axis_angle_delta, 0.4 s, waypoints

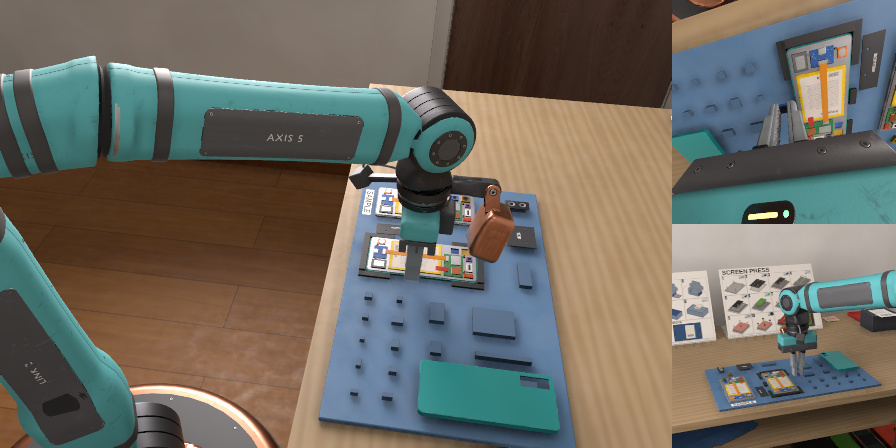R 445 188 46, 0 -1 -100, 3 100 -1, 11. Camera 400 -477 666, -8 77 -64, 99 11 2

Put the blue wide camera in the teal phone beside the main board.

position: 5.5 6.7 -0.3; rotation: 0.94 -0.31 -0.15 0.3; gripper: 0.9
